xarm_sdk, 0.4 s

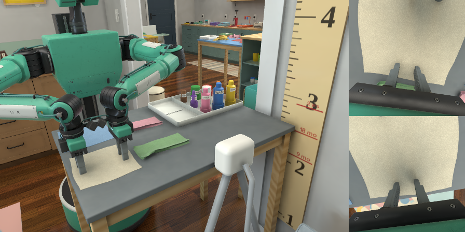R 624 -216 13, 0 0 -100, 100 -5 0, 33. L 635 -73 14, 0 0 -100, -100 4 0, 33. Base. Camera 1374 -317 489, -77 49 -41, 55 83 -5
right.set_servo_cartesian([623.6, -215.6, 13.3, -179.9, 0.1, 87.1])
right.set_gripper_position(257)
left.set_servo_cartesian([635.0, -72.8, 13.5, -179.7, -0.1, -92.4])
left.set_gripper_position(256)
base.move(0.0, 0.0, 0.0)

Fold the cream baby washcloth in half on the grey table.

right.set_servo_cartesian([623.5, -216.0, 11.2, -179.8, 0.1, 87.1])
right.set_gripper_position(218)
left.set_servo_cartesian([635.2, -72.7, 12.4, -179.8, -0.1, -92.4])
left.set_gripper_position(218)
